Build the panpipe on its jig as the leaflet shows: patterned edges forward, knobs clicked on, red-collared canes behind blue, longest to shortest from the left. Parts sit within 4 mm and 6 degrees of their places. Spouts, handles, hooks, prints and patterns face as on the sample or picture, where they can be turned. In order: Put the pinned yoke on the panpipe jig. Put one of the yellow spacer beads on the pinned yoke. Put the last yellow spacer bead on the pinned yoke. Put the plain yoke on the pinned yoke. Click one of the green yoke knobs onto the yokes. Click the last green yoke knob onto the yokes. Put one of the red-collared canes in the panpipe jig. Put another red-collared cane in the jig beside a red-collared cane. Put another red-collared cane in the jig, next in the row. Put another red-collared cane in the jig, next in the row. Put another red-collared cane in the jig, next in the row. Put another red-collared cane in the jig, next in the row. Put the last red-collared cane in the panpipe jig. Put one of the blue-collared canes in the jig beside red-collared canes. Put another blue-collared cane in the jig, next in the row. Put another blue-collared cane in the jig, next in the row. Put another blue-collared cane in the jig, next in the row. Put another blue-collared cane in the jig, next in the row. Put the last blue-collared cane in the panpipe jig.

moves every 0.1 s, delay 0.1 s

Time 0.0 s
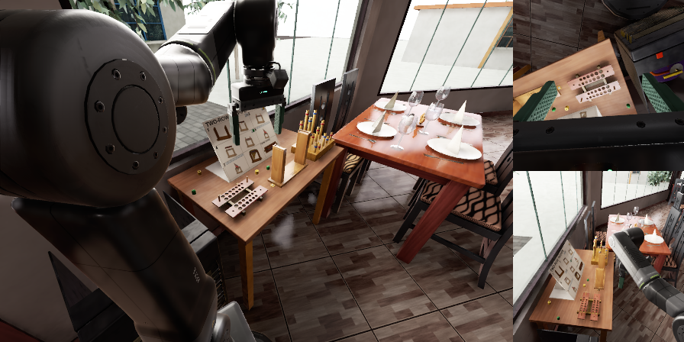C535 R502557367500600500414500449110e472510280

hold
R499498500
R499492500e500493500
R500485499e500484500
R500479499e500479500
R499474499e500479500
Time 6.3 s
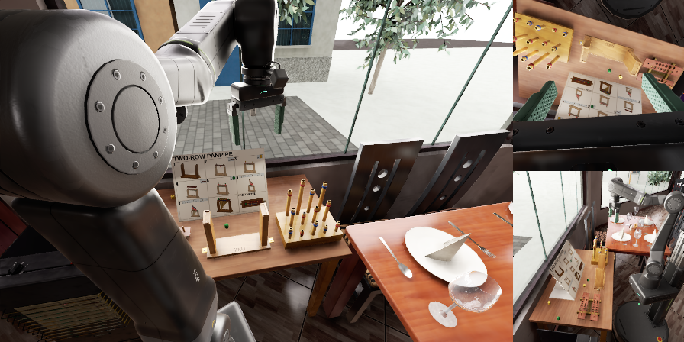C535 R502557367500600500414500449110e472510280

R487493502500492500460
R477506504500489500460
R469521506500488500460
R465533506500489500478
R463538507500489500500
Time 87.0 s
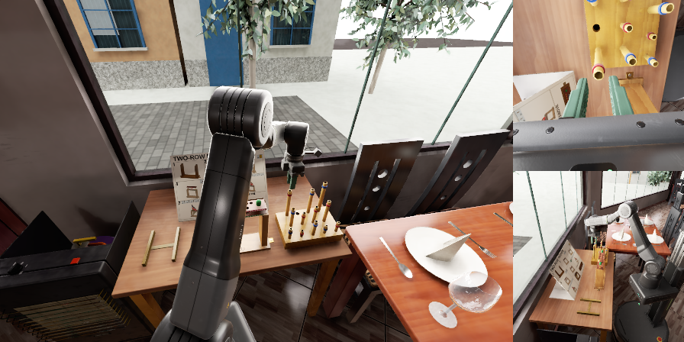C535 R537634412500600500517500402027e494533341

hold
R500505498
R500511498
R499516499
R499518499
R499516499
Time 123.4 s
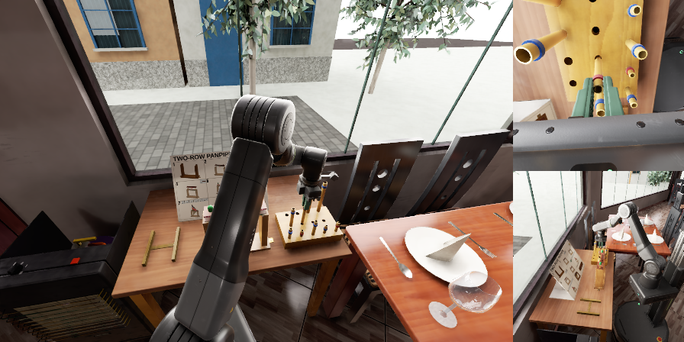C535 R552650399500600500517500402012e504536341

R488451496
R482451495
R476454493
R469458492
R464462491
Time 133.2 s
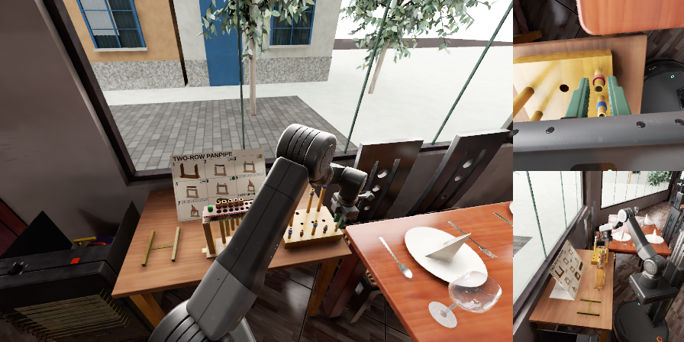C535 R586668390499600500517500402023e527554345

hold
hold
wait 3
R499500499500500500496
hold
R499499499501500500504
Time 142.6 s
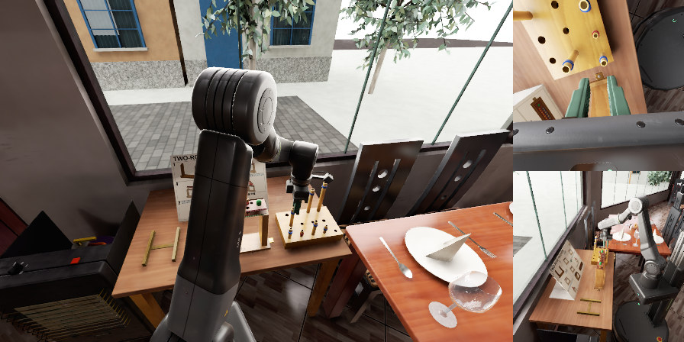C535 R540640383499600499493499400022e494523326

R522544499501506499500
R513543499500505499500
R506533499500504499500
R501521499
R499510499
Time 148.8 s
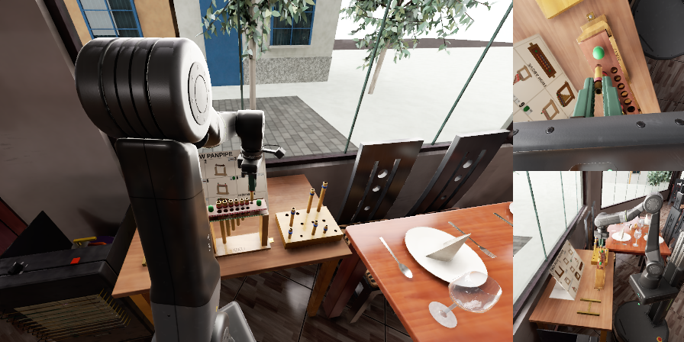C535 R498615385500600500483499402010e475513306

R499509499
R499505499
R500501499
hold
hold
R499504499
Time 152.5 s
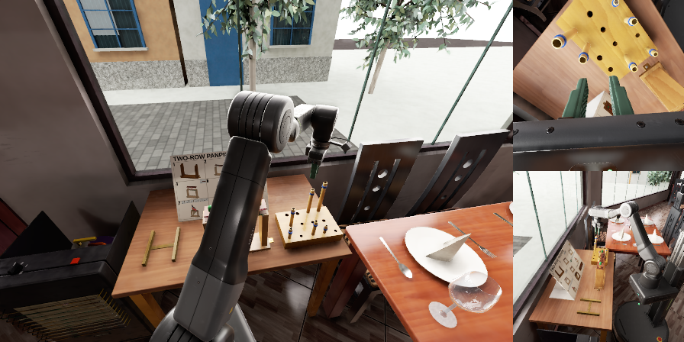C535 R561620411500600499452499412027e505537341

R535517514500507500500
R521519508500505499500
R507516502501503499500
R500509499
hold
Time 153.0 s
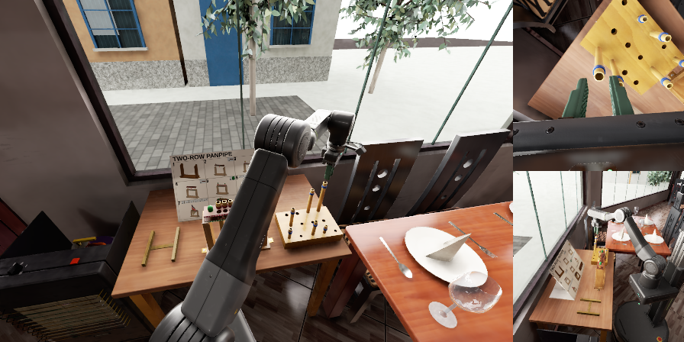C535 R576628418500600500443500418027e515550349

hold
hold
R499505499
R499511499
R500516499
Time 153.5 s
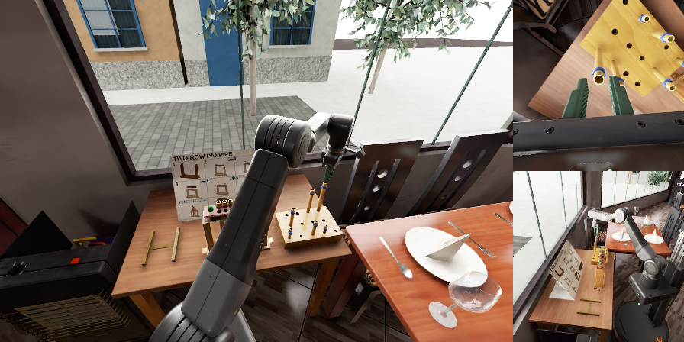C535 R576630418500600500443500418027e515550350

R500517499
R500516499
R499512499
R499506499
hold
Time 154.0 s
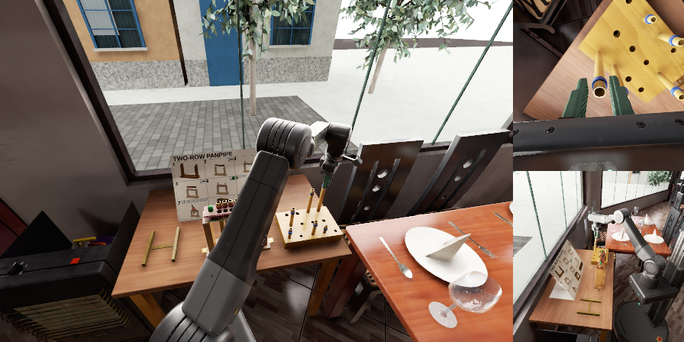C535 R576639418500600500443500418027e516553351

hold
R500499499500500500484
hold
hold
hold
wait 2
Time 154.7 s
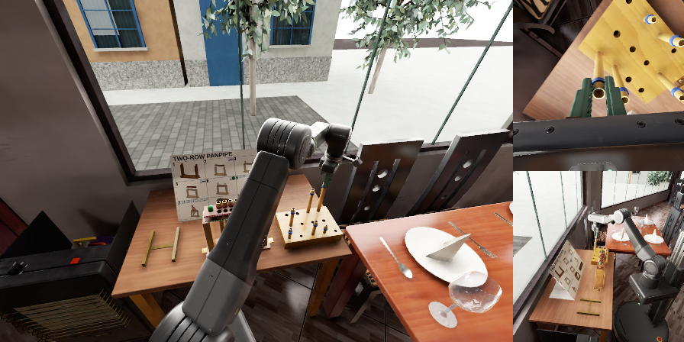C535 R576639418500600500443500418015e517553351

R499499499500500500494
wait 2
R499490499
R499480499
R499470499
R500464499
R500458499
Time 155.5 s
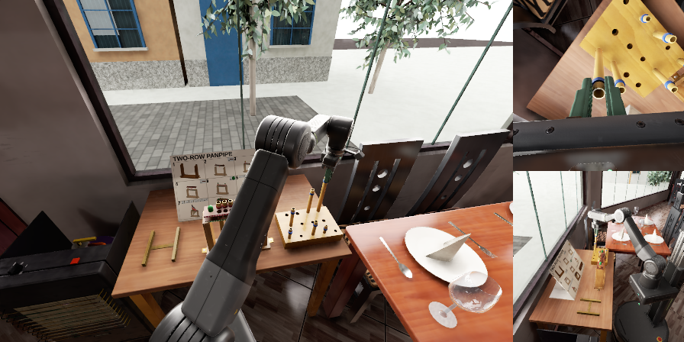C535 R576630418500600500443500418015e516551350

R500452499
R499447498
R499445498
R496445498
R491447496
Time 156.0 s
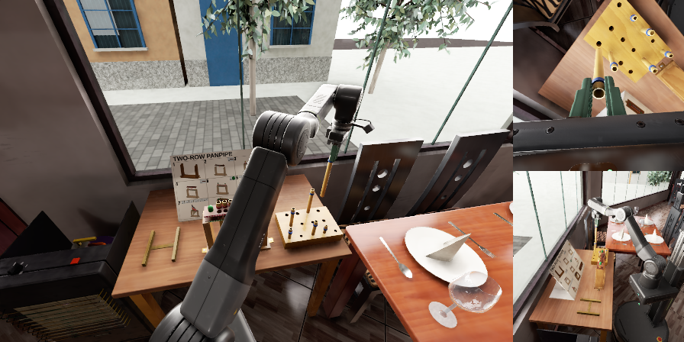C535 R576603418500600500443500418015e514547348

R479453490
R466462485
R455474481
R451484478
R449489478
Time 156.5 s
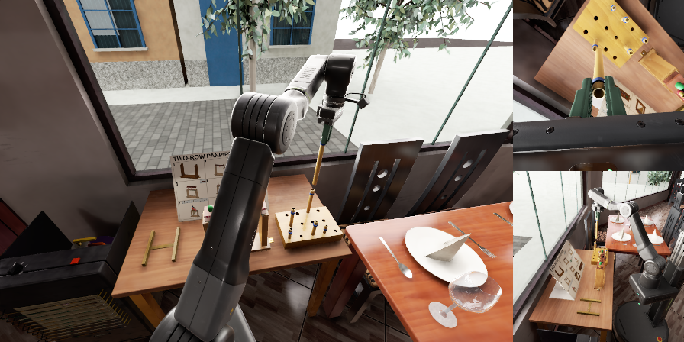C535 R560583411500600500443500418015e505536340

R449490478
R449490478
R449490478
R449490478
R449490478
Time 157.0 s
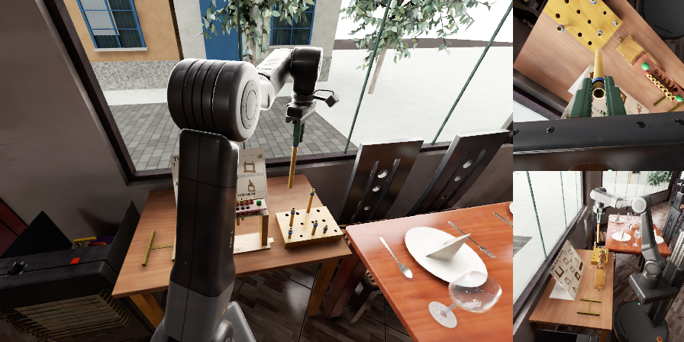C535 R533578400500600500443501418015e488520321

R449490478
R449490478
R449490478
R449490478
R449490478
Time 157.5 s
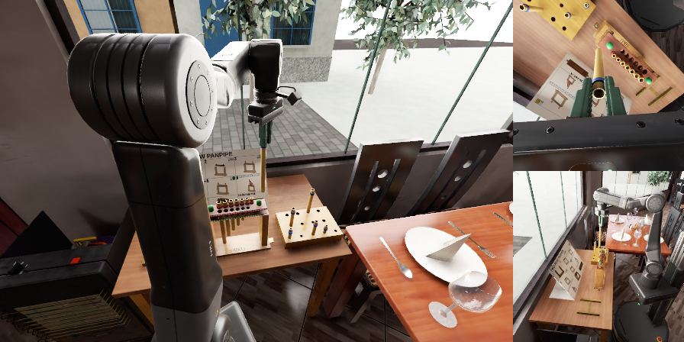C535 R505573389500600500443501418015e476512302

R449490478
R449490478
R450492478
R454500480
R460509484
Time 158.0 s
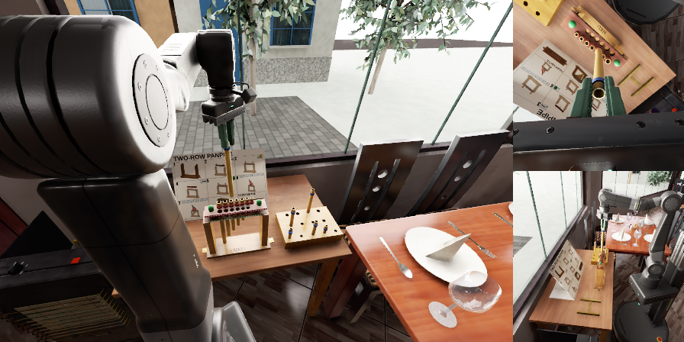C535 R481569378501600500443501418015e472510286

R476515490
R491516496
R499510499
R500503500
hold
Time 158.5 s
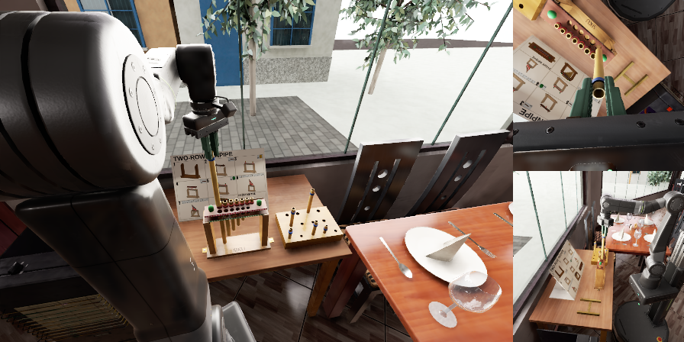C535 R470575374500600500443500418015e472510281

hold
R500508500
R500515500
R500518500
R500516500
R500513500
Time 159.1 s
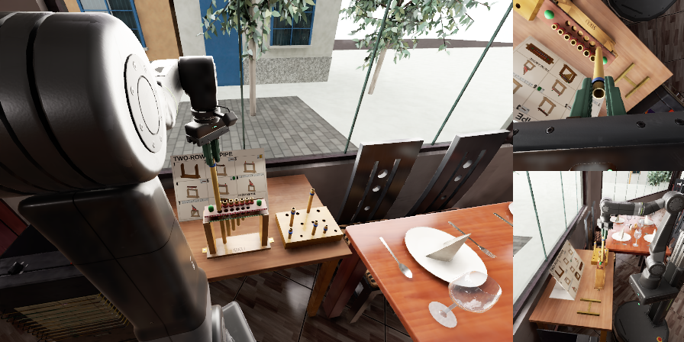C535 R470581374500600500443500418015e471510282

R500509499
R500504499
hold
hold
R499505500
R499510499
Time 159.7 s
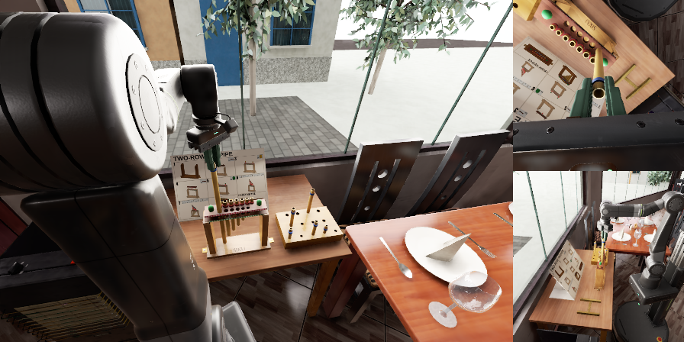C535 R470584374500600500443500418015e471510283

R500513499
R500513499
R500513500
R500513500
R500513500
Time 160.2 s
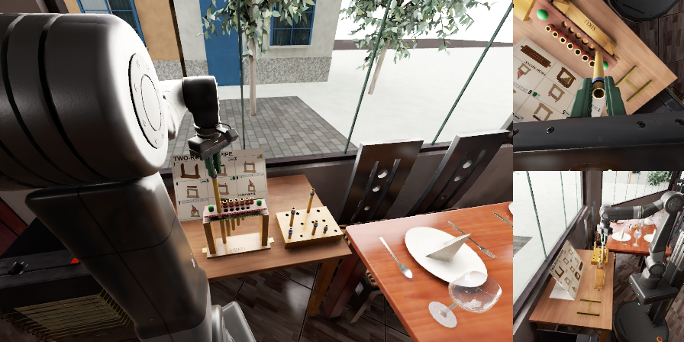C535 R470590374500600500443500418015e471510284

R500513499
R500514499
R500517499
R499526500
R499537499
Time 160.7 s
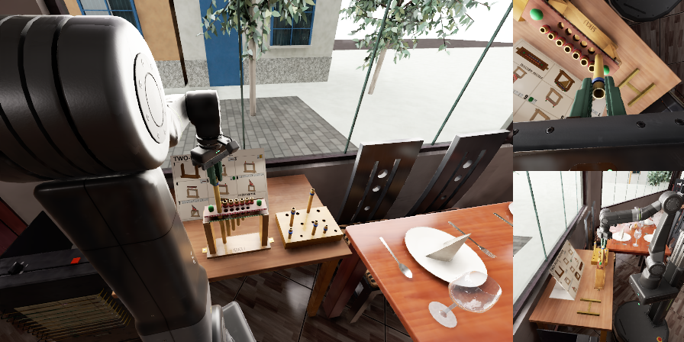C535 R470599374500600500443500418015e471510286

R500545500
R500546500
R500542499
R500536499
R500525499
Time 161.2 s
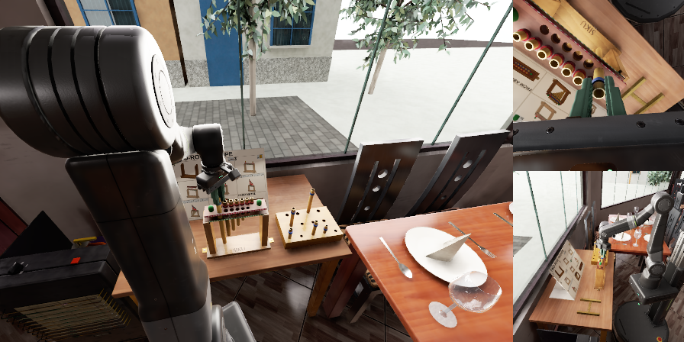C535 R470622374500600500443500418015e468511297

R500515499500500500510
R500506499500500500504
hold
hold
hold
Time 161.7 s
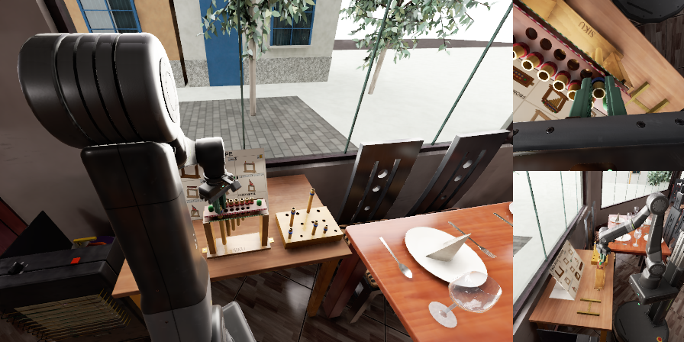C535 R470630374500600500443500418016e467512302

hold
R500492500
R501482500
R508472502
R517470506500500500507
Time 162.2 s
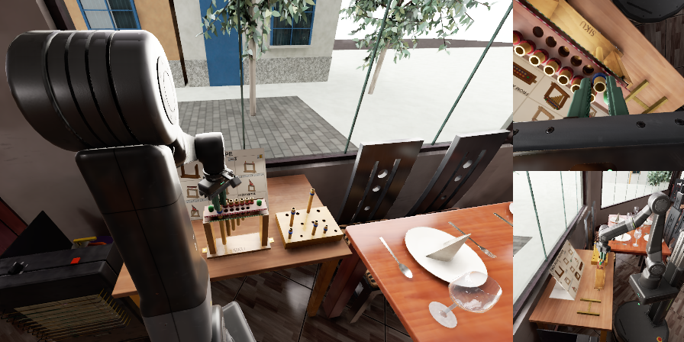C535 R470626374500600500443500418019e468512300

R530481514
R542496519
R547505521
R548506521
R548506521
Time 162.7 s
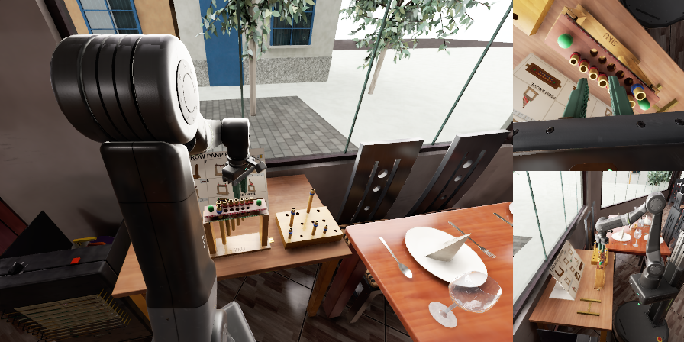C535 R488619382499600500443500418026e472513304

R548506521
R547506521
R547505521
R547505520500499499500
R547506520
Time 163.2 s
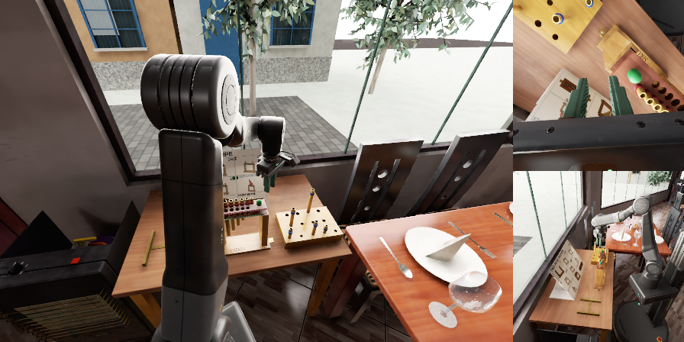C535 R516622394499600500443499418026e481518319

R547506520
R547505520
R547505520
R547506521
R547506521501499500500
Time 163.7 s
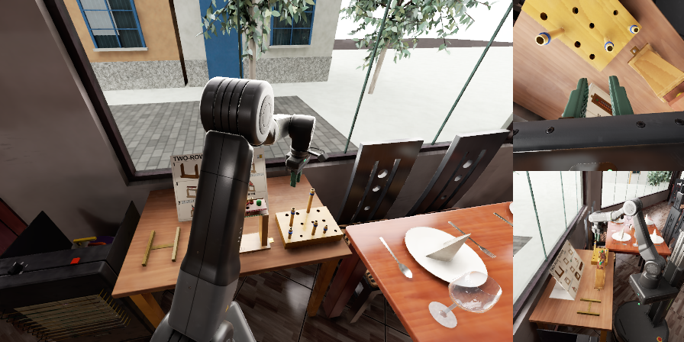C535 R542626406500600499444499417026e494528334

R546507520
R540513517
R531520513
R518520507
R506516502
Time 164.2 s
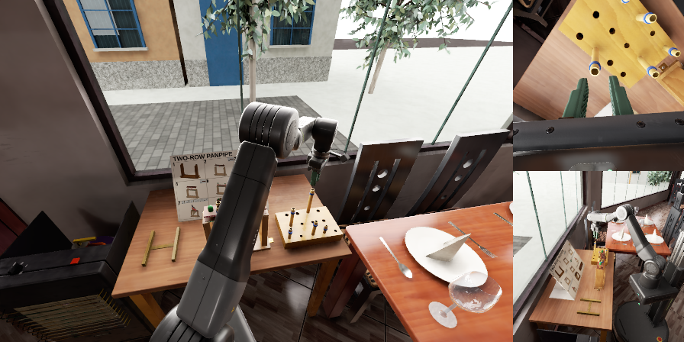C535 R561632415499600500445499417026e507542346

R500509499
hold
R500499499
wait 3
R499505499
R499511499
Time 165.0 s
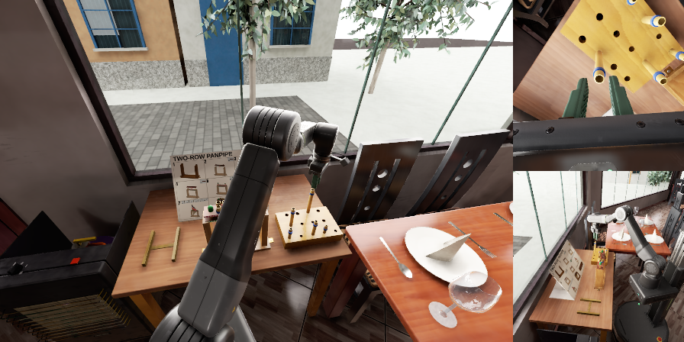C535 R563637416500600500445500417026e509545348

R499516499
R499518499
R499516499
R499512499
hold
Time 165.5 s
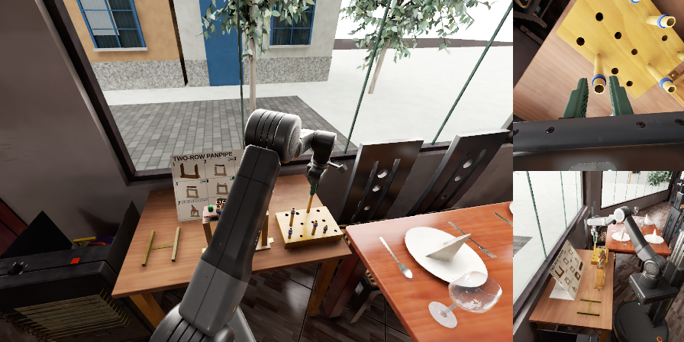C535 R563644416500600500445500417026e510547350

R500501499
hold
R500499499500500500484
R499499499
hold
hold
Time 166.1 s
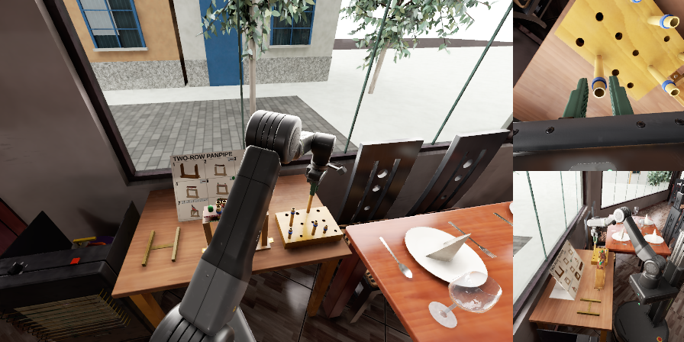C535 R563647416500600500445500417020e510548351

hold
R500499499500500500494
hold
R500499499500500500504
R499499499
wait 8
R500490499
R500480499
R500471499
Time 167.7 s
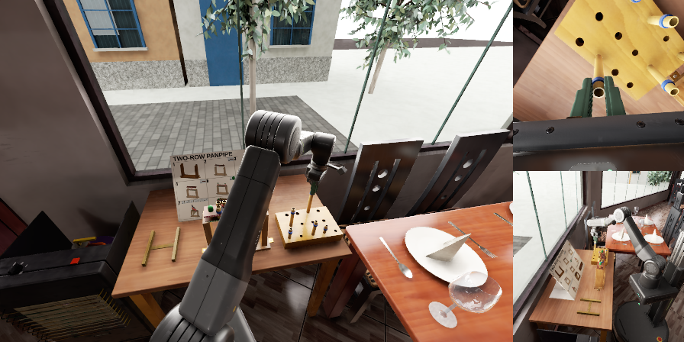C535 R563646416500600500445500417014e510547350

R499465498
R496458497
R490454495
R480455490
R470458486
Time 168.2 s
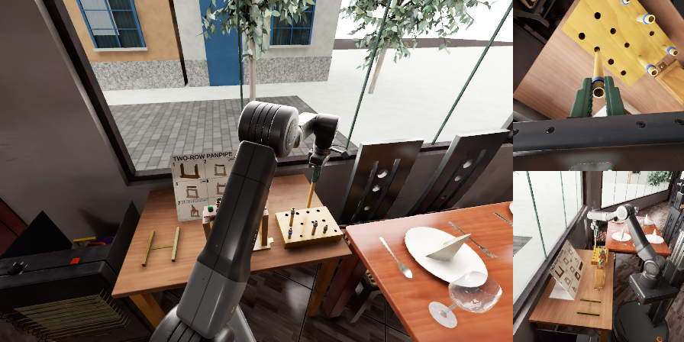C535 R561626415500600500445500417014e507540345

R462463482
R458468480
R457471479500500500500
R457471479
R457470479
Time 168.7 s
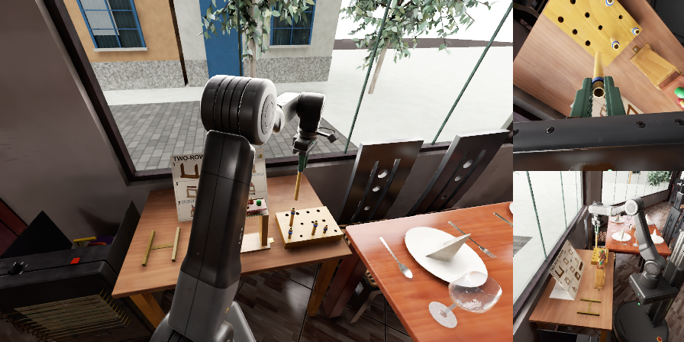C535 R542607406500600500445500417014e493525330

R456470479
R456471479
R456471479
R457471479
R457470479
